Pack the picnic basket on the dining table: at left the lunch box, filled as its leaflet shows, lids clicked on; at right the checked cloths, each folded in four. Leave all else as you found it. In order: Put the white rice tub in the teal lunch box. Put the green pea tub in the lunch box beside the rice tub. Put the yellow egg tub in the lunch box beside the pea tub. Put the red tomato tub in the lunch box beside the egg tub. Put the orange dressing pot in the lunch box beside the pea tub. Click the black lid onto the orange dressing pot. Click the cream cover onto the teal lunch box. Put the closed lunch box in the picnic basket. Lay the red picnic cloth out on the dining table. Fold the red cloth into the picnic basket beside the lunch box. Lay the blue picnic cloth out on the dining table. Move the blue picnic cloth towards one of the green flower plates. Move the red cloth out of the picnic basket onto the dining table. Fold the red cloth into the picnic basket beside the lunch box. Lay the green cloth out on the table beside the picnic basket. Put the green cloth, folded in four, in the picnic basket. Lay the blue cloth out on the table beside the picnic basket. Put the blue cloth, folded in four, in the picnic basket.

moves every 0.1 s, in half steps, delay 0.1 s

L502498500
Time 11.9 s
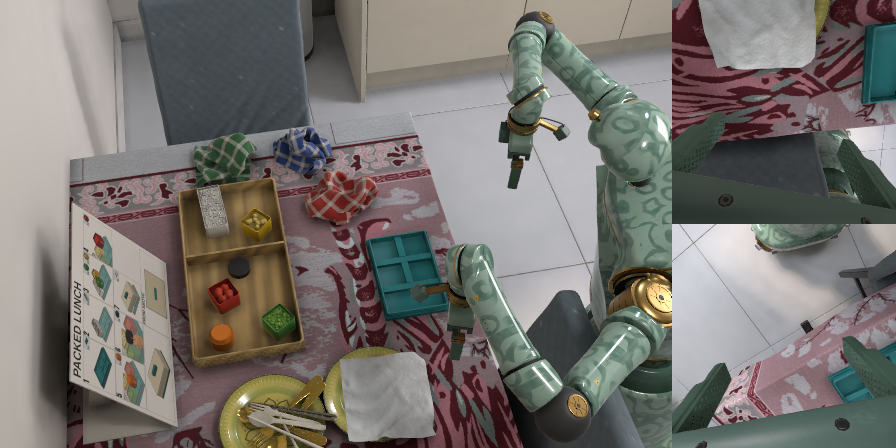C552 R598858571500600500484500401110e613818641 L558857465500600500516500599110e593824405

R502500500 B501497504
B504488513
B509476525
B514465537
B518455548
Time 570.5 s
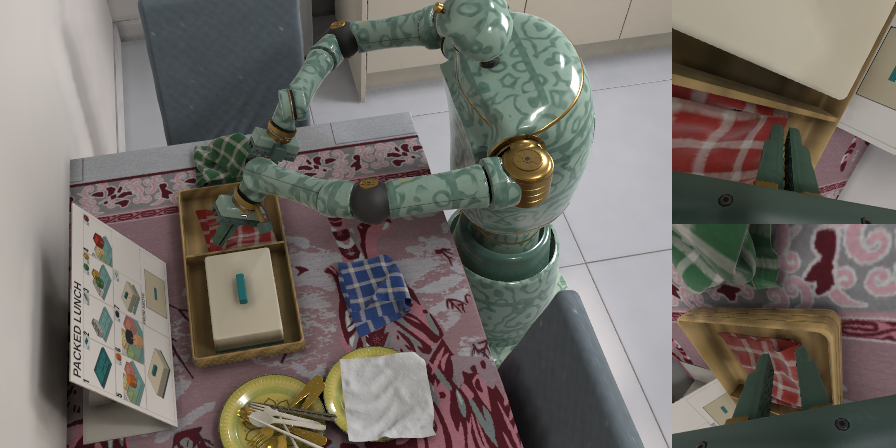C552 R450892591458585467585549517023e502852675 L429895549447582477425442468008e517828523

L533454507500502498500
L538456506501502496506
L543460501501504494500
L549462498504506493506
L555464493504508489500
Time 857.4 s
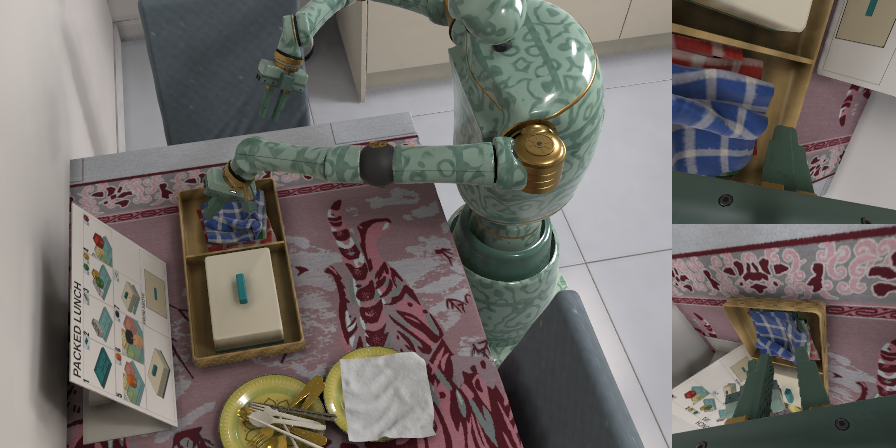C552 R457863612465582455587546517022e512828699 L423886559444582489419443483000e520823540

R500544500e490562500 L498542500e481524465
R502530500e490550500 L500528500e482516468
Re494530499 L502508500500500502500e490506478
hold
R504496499
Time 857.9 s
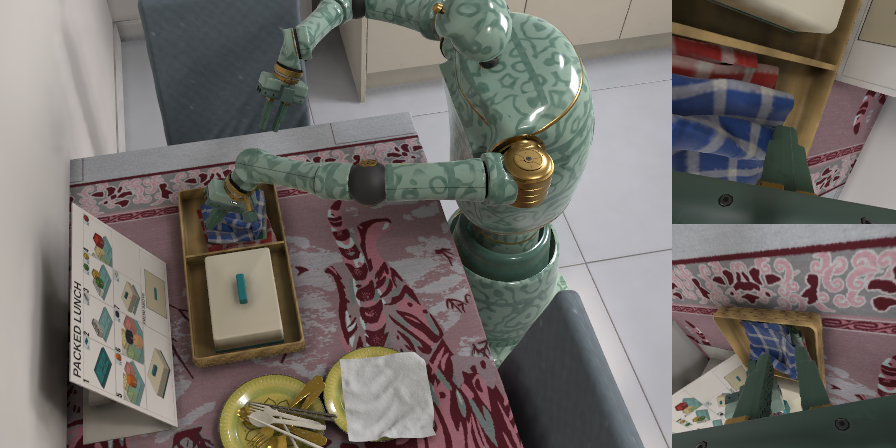C552 R457869612465582455587546517022e511839699 L423892558444582489420443483000e516826533

hold
hold
hold
L502500502
L501504504
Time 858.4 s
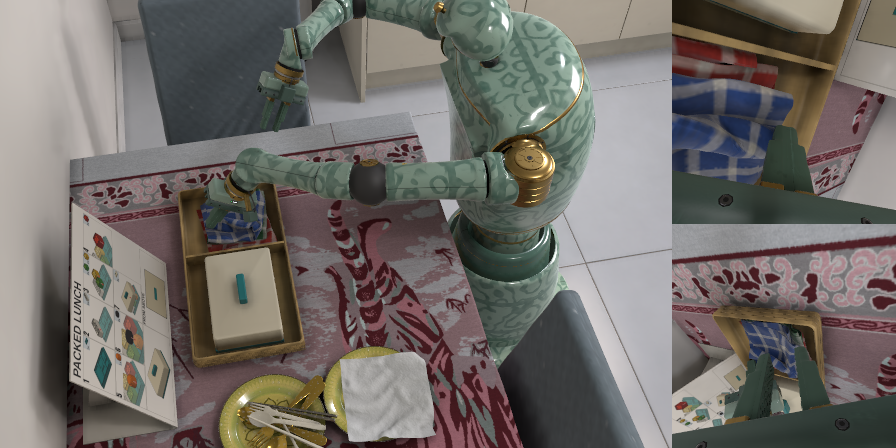C552 R457869612465582455587546517022e511839699 L423892559444582489419443483000e516826534

L499510504500502498500
L499510504
L499510506500500498500
L499508506500500498500
L499508504500500498500
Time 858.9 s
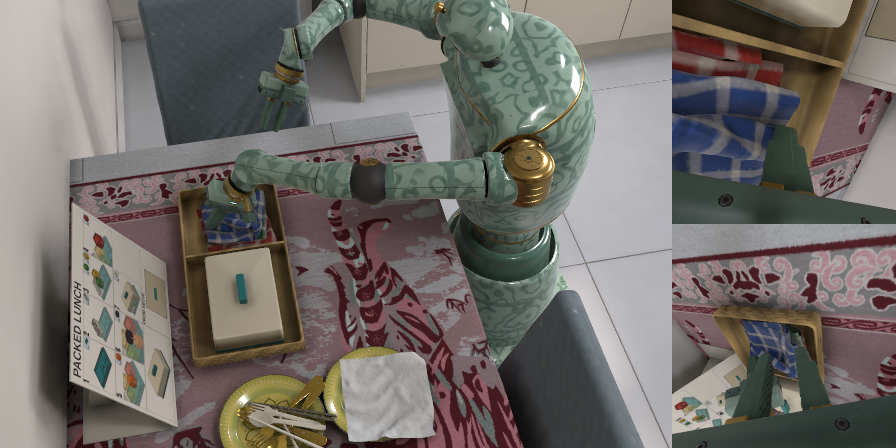C552 R457869612465582455587546517022e511839699 L422895560446583489418445484000e516830537

L500508502500500498500
L500508498
L500506498
L502506498
L502508498
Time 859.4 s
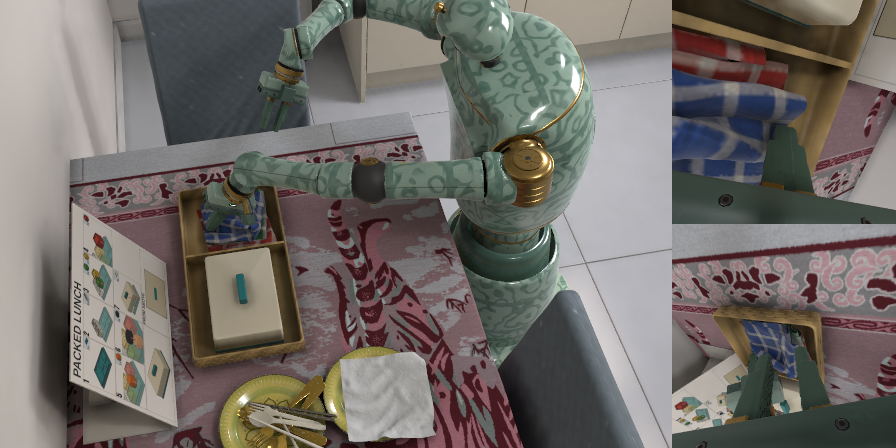C552 R457869612465582455587546517022e511839699 L422897560447584490418446484000e517832539

L501508496
L500508498
L502506498
L502506498
L501506496
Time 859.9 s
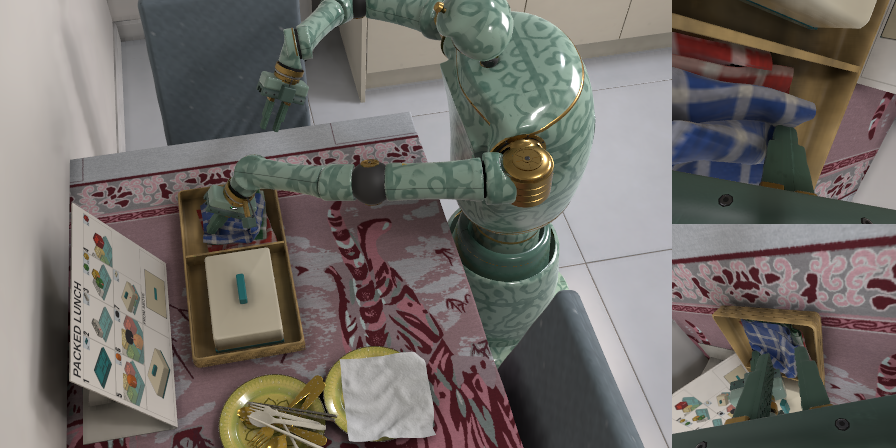C552 R457869612465582455587546517022e511839699 L423899559446584490418445484000e517833539

L502508498
L502508498
L500498500
hold
hold
